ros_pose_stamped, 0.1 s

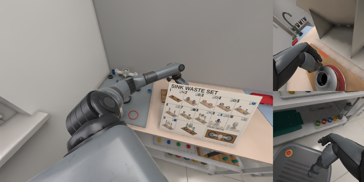R 190 -66 437, -37 37 -85, 90 -9 -43, 96, tips 17 -13 122, 29 106 123, 6 107 125, -18 107 121. L 655 255 893, 0 -7 -100, -45 89 -6, 2, tips 17 -37 124, 24 -56 125, 6 -56 124, -13 -41 64. Base. Head 54 46. Camera 98 65 1420, 41 56 -72, 81 -59 0
right_pose: {position: {x: 0.1904, y: -0.0656, z: 0.4370}, orientation: {x: -0.737, y: -0.618, z: 0.023, w: 0.272}}
right_gripper: {position: 0.0960}
right_thumb: {thumb_x: 0.0169, thumb_y: -0.0127, thumb_z: 0.1219}
right_index: {index_x: 0.0291, index_y: 0.1060, index_z: 0.1235}
right_middle: {middle_x: 0.0056, middle_y: 0.1071, middle_z: 0.1246}
right_ring: {ring_x: -0.0180, ring_y: 0.1069, ring_z: 0.1210}
left_pose: {position: {x: 0.6546, y: 0.2554, z: 0.8933}, orientation: {x: 0.229, y: -0.973, z: 0.032, w: 0.010}}
left_gripper: {position: 0.0022}
left_thumb: {thumb_x: 0.0169, thumb_y: -0.0374, thumb_z: 0.1236}
left_index: {index_x: 0.0243, index_y: -0.0560, index_z: 0.1246}
left_middle: {middle_x: 0.0056, middle_y: -0.0563, middle_z: 0.1245}
left_ring: {ring_x: -0.0132, ring_y: -0.0411, ring_z: 0.0637}
base: {forward: 0.0000, left: 0.0000, turn_left: 0.000}
head: {pan: 0.943, tilt: 0.800}

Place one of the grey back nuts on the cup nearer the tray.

right_thumb: {thumb_x: 0.0168, thumb_y: -0.0127, thumb_z: 0.1219}
right_index: {index_x: 0.0291, index_y: 0.1059, index_z: 0.1235}
right_middle: {middle_x: 0.0056, middle_y: 0.1070, middle_z: 0.1246}
right_ring: {ring_x: -0.0180, ring_y: 0.1068, ring_z: 0.1211}
left_pose: {position: {x: 0.6544, y: 0.2552, z: 0.8930}, orientation: {x: 0.229, y: -0.973, z: 0.031, w: 0.010}}
left_gripper: {position: 0.0046}
left_thumb: {thumb_x: 0.0170, thumb_y: -0.0364, thumb_z: 0.1237}
left_index: {index_x: 0.0247, index_y: -0.0570, index_z: 0.1247}
left_middle: {middle_x: 0.0056, middle_y: -0.0569, middle_z: 0.1247}
left_ring: {ring_x: -0.0133, ring_y: -0.0401, ring_z: 0.0666}
head: {pan: 0.940, tilt: 0.799}
